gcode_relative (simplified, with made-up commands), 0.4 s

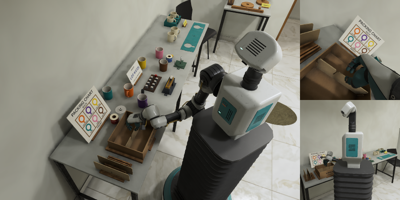R 376 -363 123, 5 -4 -100, 68 -73 6, 16, tips 15 31 125, 23 63 126, 6 63 126, -10 40 63, -21 39 56. Base. Camera 678 373 1227, -34 -59 -73, -87 49 1

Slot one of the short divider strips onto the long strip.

G91 G1 X59.3 Y37.7 Z15.1 A0.2 B0.1 C22.1 S16.1
M100 (little) 0.7 0.0 2.2
